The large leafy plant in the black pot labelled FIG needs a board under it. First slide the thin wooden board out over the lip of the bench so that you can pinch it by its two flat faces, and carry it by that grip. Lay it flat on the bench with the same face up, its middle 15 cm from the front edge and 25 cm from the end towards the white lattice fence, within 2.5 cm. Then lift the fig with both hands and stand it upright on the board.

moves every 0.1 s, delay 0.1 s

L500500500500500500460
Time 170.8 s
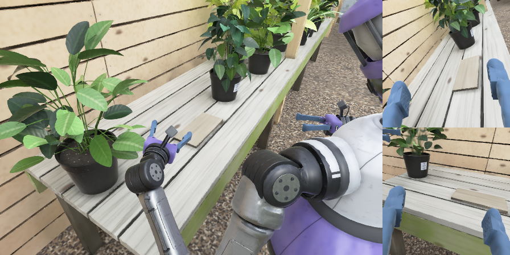C535 R605623428402507521522519596100e690670362 L486607392523507597595522476100e508657291

L501504507500500503460
L503511519499500508460
L504519532498499512500
L505524541497499516460
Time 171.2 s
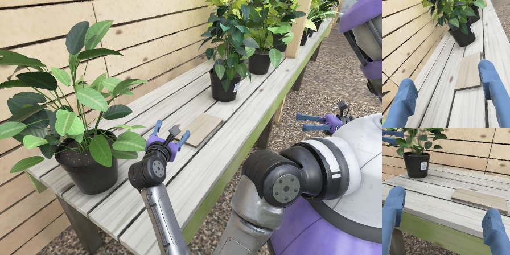C535 R605623428402507521522519596100e690670362 L487611400521511597592531476060e505657293

L505527545496500518460
L505528546496500518460
L506528546496500518460
L506528546496500518479
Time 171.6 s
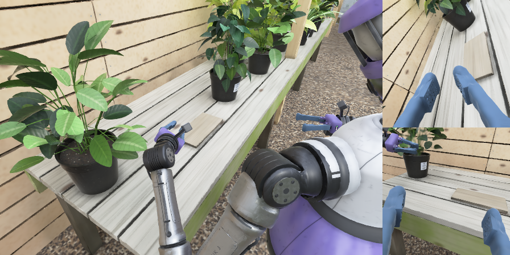C535 R605623428403507521522519596100e690670362 L490625423517523596578556473018e496655302

L505527546496501518500
L505527546495502518500
L505528546495502518500
L506528546495502517500
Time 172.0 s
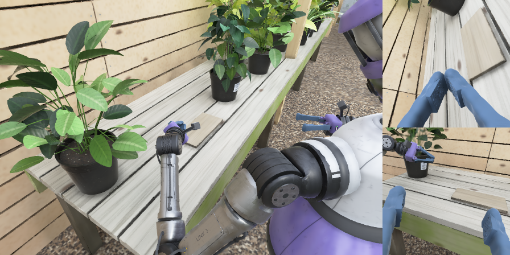C535 R605623428403507521522519596100e690670362 L492637444512533594560573467000e490654318

L506528546495503517500
L505528547495504517500
L505527547494504517500
L506527546494504516500
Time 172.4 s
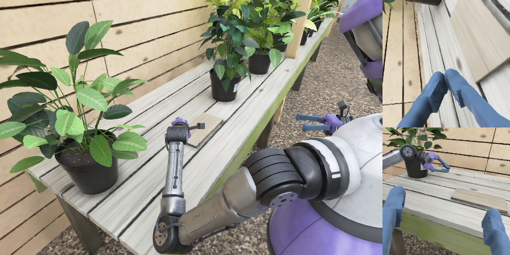C535 R605623428403507521522519596100e690670362 L495649464508543590537583457000e489654337

L506528546494505516500
L506528546494505516500
L506527546494506516500
L506527546494506515500
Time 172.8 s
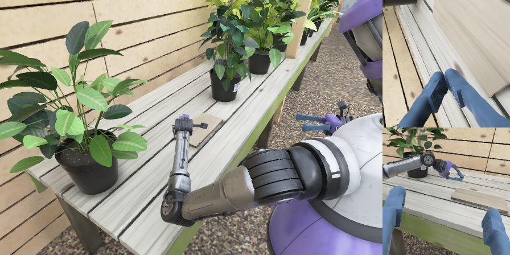C535 R605623428403507521522519596100e690670362 L497660482505551586515585449000e494650357

L505523540494505513500
L505518530495504510500
L503511518497503506500
L501504508
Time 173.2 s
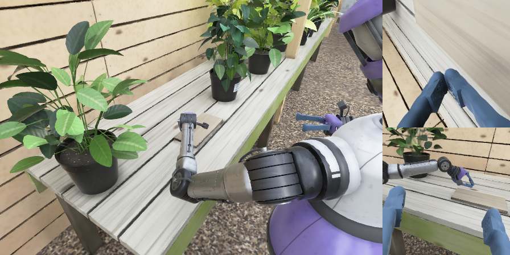C535 R605623428403507521522519596100e690670362 L499668495502557582499582443000e499646371

hold
hold
L500508503
L500516506
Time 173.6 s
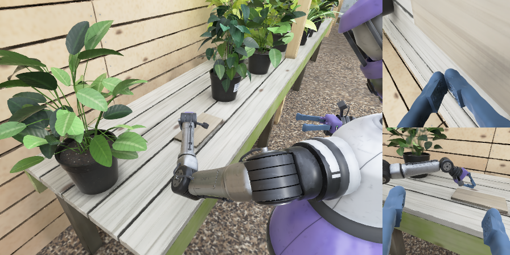C535 R605623428402507521522519596100e690670362 L499671497502558582499582442000e500645372

L500518507
L500515506
L500511503
L500510501
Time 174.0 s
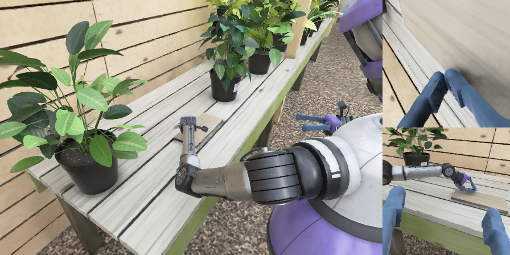C535 R605623428402507521522519596100e690670362 L499676499502557582499582443000e502646374

L501510500e500500500
L501509500
L500509500
hold
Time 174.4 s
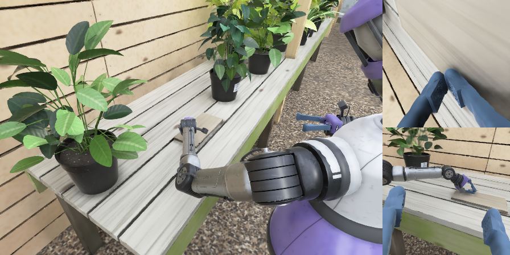C535 R605623427402507521522519596100e690670362 L499678499502557582499582443000e502645374

hold
L500507500
L501505498
L502505491
L504505482
L504505476
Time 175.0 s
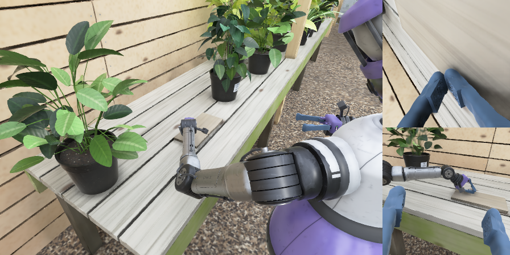C535 R605623427402507521522519596100e690670362 L500678497502557582499582443000e501648370

L504505474
L505505474499499500500
L505505474
L505505474e493507475
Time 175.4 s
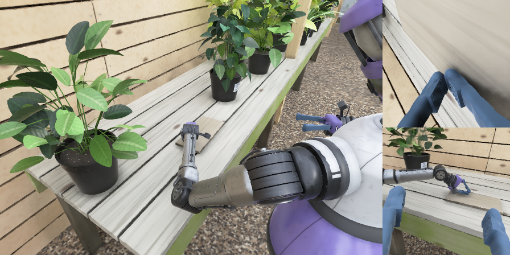C535 R605623427402507521522519596100e690670362 L502678485501557582499582443000e499653359

L504505473e492506475
L505505473e494507475
L505505474e495506476
L505505474e496505476
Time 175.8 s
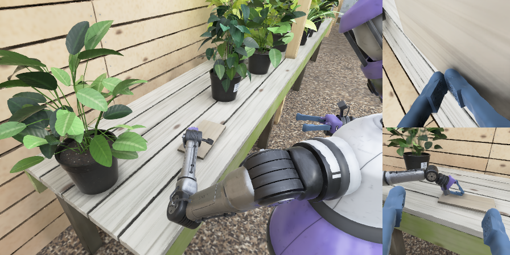C535 R605623427402507521522519596100e690670362 L505678473501557582500582443000e496655349

L504505474e497505476
L505505474499499500500e497504476
L505505474
L505505474
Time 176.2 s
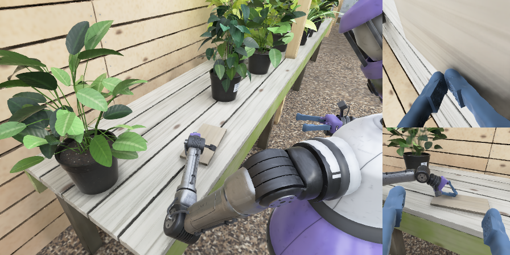C535 R605623428402507521522519596100e690670362 L507678463500556583500583444000e494657338

L505505473
L505505473
L504505474
L505505474
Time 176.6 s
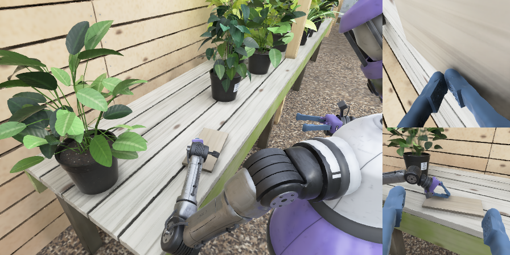C535 R605623427402507521522519596100e690670362 L508678453500556583500583444000e494658328

L505505473
L505505473e499497475
L505505474498499500500e499497476
L505505476e500497479
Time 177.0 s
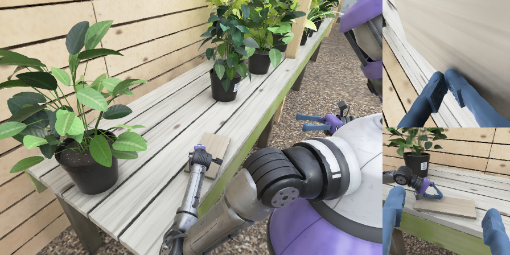C535 R605623427402507521522519596100e690670362 L510678442500556583500583444000e494657317

L504505480e500497482
L502505488
hold
hold
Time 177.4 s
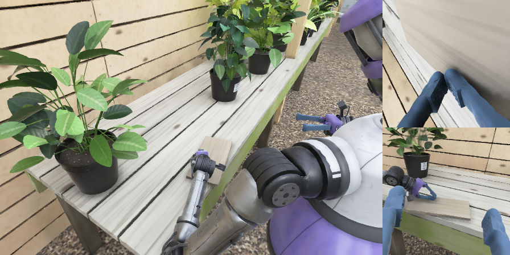C535 R605623427402507521522519596100e690670362 L512678436499557582501582443000e494656313

L501505489499500500500
L502505479499499500500
L502505475
L503505475499499500500
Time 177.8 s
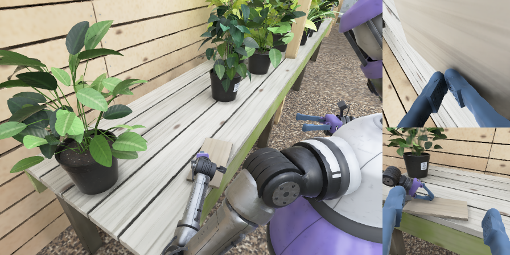C535 R605623427402507521522519596100e690670362 L512678430499556583501583444000e494655306

L502505474499498500500
L503505474e504493475
L503505476498499500500e503492478
L502505479498499500500e504493480
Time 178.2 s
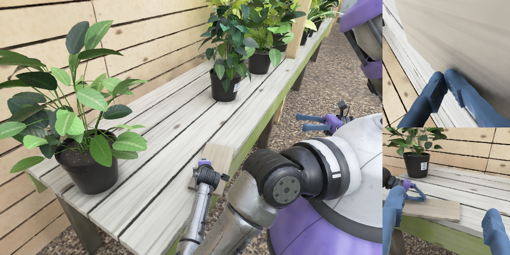C535 R605623427402507521522519596100e690670362 L513678419497556583502583444000e496652295

L501505486e503496487
Le501499495
hold
hold
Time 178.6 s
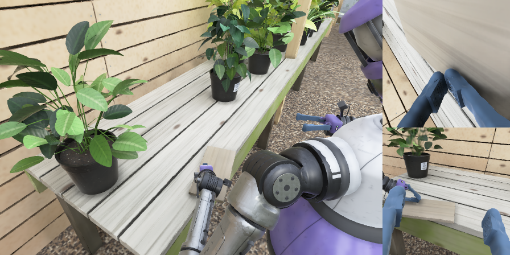C535 R605623428402507521522519596100e690670362 L514678415497556583502583444000e497651292

L500494495500500500500
L500484488502500500500
L502483474509501500500
L504491459514501500500
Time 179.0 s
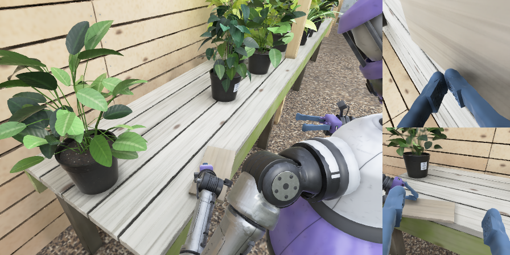C535 R605623428402507521522519596100e690670362 L514673407498549587502587451000e499647284

L505496451517501501500
L505499450518502501500
L505503450517502501500
L506507453517500501540
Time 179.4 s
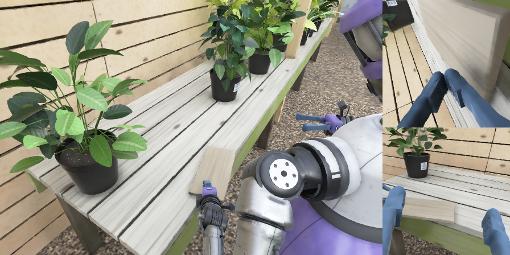C535 R605623428402507521522519596100e690670362 L516673385499526597500597474000e518631259

L512516464518499502540e553494484
L518523478517498502540e550513500
L520521495514499500540e535523510
L517514507510500499536e519523513
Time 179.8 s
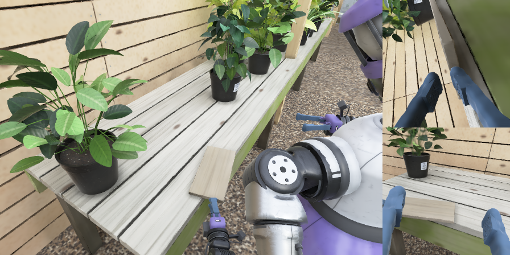C535 R605623428402507521522519596100e690670362 L524681378497503600499600497048e538634256

L510507508505500499500e507514509
Le501505504
hold
hold
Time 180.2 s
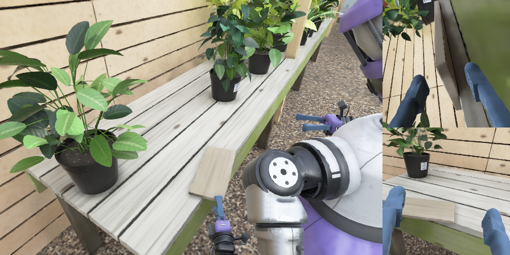C535 R605623428402507521522519596100e690670362 L525682379497500600500600500050e540638259

L500500508
L500500516
L499500520
L499500519
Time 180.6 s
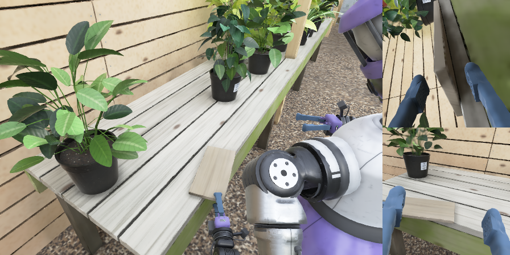C535 R605623428402507521522519596100e690670362 L525682386497500600500600500050e539642262

L499500518
L499500516
L500500510
hold
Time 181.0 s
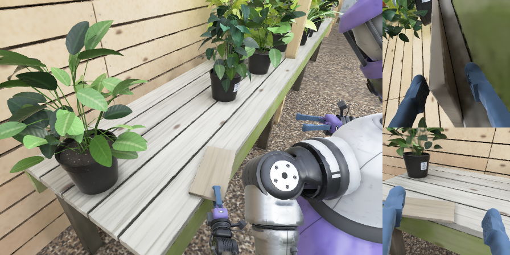C535 R605623428402507521522519596100e690670362 L525682392497500600500600500050e537646265

hold
L500500500500500500460
L500500500500500500460
L500500500500500500460
L500500500500500500460
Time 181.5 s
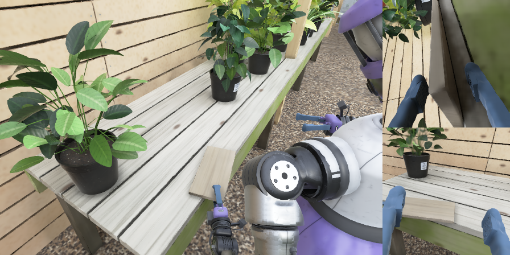C535 R605623428402507521522519596100e690670362 L525682392497500600500600500023e537646266

L500500500500500500477
hold
hold
hold
L500488500503500500500
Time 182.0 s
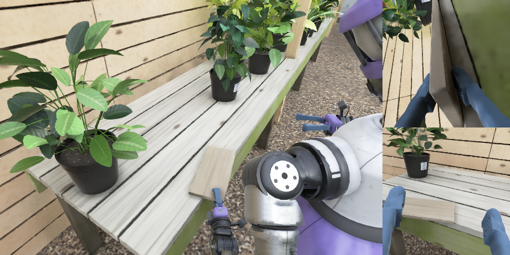C535 R605623428402507521522519596100e690670362 L525682392497500600500600500015e537646266

L500476500507500500500
L499467500509500501500
L495465499510501501500
L483471496507505500500
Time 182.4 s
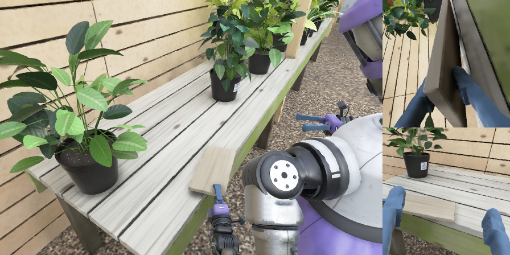C535 R605623428402507521522519596100e690670362 L525672392497492600499600508015e536644263

L470479493502509500500e453483494
L459486491498512501500e438473496
L453491490497514501500e433467502
L450494490497513500500e437465508
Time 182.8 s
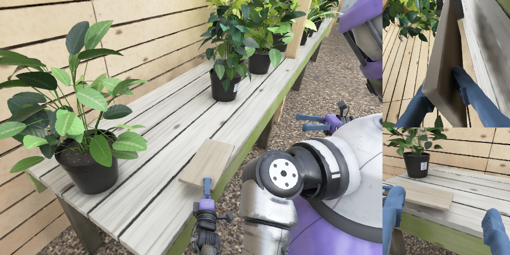C535 R605623428402507521522519596100e690670362 L510663388513492599500600508015e510632262

L449495490498513500500e446467513
L449496490500513500500e456474518
L448498489501512499500e468487520
L447500489501512498500e473495522
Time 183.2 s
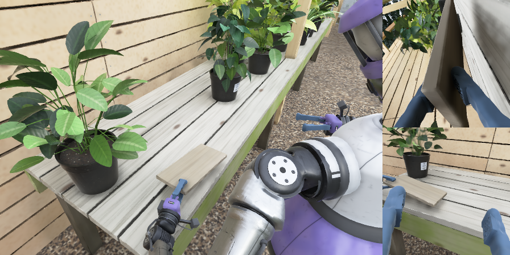C535 R605623428402507521522519596100e690669362 L485661383537495593502600504015e489619270

L448500489502512498500e472498528
L448501489503513499500e471501535
L450503489503512498500e473505540
L458503491503510498500e478505539
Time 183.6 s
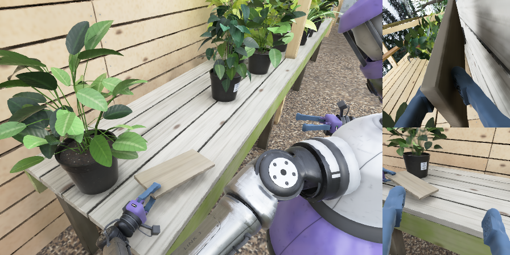C535 R605623428402507521522519596100e690670362 L465662379554493584504600506016e476619285

L470502493503507499500e486507531
L484501496
hold
hold
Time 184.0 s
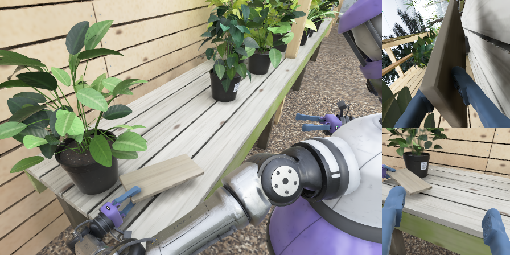C535 R605623428402507521522519596100e690670362 L455662377561491579506600507016e472620293

L500500499
L500501499
L501508500498500501500
L501515501495500504500
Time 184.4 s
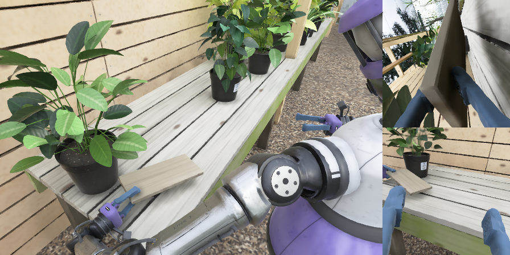C535 R605623428402507521522519596100e690670362 L455664376561493579505600505016e472620294

L501521501492500507500
L501524501491500507500
L501521501492500506500
L500515501493500505500
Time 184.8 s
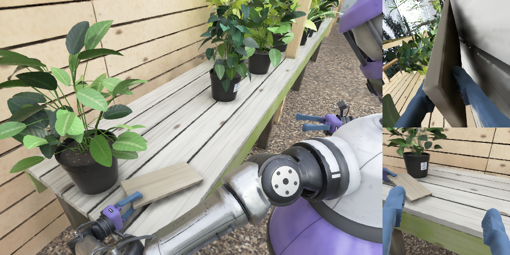C535 R605623428402507521522519596100e690670362 L455673377561507579496600495015e470619295

L500512500494500504500
L501511500495500504500
L501507500496500503500
L500504500
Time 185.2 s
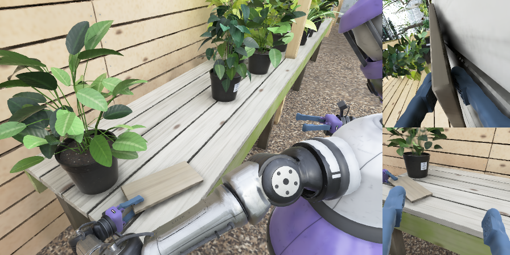C535 R605623427402507521522519596100e690670362 L455677377560517578490599487015e470617295

hold
hold
L501495501500501500529
L502489501
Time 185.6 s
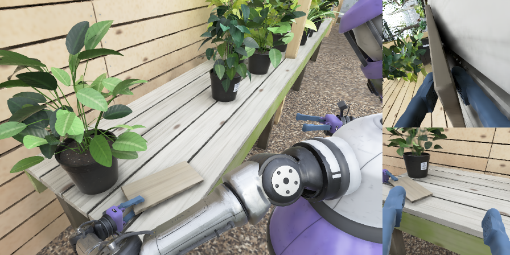C535 R605623428402507521522519596100e690670362 L455677377560518578489598485015e469616295

L502490502495500504500
L502497502489500509500e496475493
L502503501486500511500e499480491
L499504499485500511500e502485489
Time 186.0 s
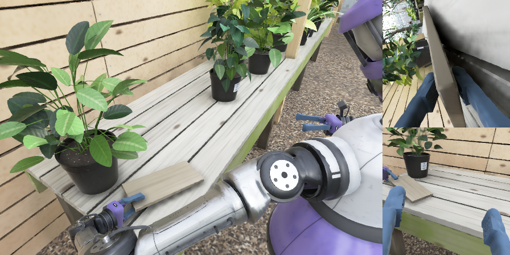C535 R605623428402507521522519596100e690670362 L456675378558531575481595475016e468607292

L497505496484500512500e504492488
L495503495484500512500e506498487
L493502491486500511500e508502486
L491501490489500509500e507503489
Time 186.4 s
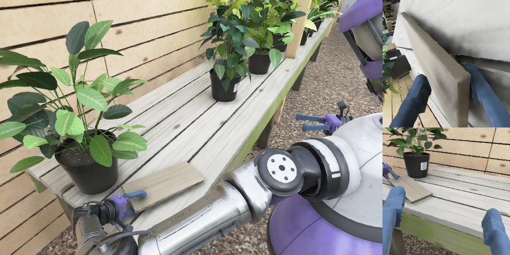C535 R605623428402507521522519596100e690670362 L454676376550558564464581454044e471605286

L491501489493500505500e506506492
L491501488e507512494
L489499485500500500500e508515494
L487496483502500499500e508515494
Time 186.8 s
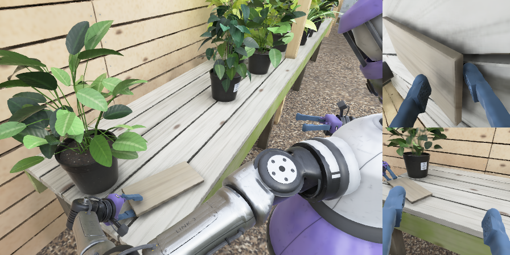C535 R605623428402507521522519596100e690669362 L450676371547564561461577449044e474610283

L487488483504500497500e507514495
L489481485506500495500e506510496
L494487491e503504498
L498496497
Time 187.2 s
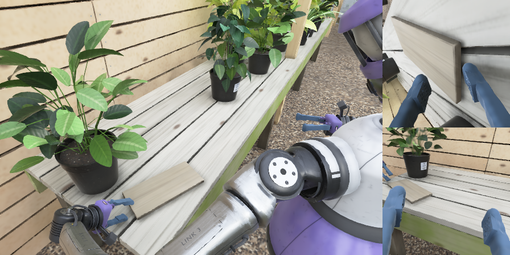C535 R605623427402507521522519596100e690669362 L445670364550558565465582454044e477614280

hold
hold
L494496502503497498500
L488493503505493496500
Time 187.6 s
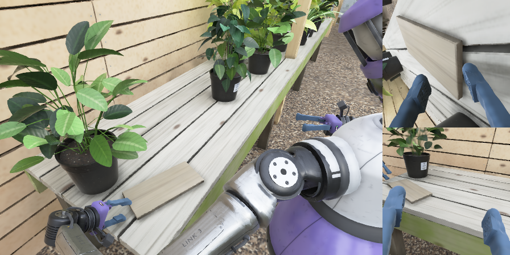C535 R605623428402507521522519596100e690670362 L443669364549555568468584456044e477614281

L483491504506490493500
L479488505508487492500
L477487505509486492500
L477487505509486492500
